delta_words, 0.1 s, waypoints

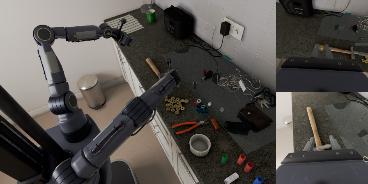R 45 771 850, -8 61 79, 99 -3 12, 52. L -115 637 1037, 67 67 32, 44 0 -90, 19. Camera 844, -12 72 69, 99 17 0

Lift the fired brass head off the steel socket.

R right 9 up 3 near 7 tipaway 1 cw 5 close 3 L up 1 close 19
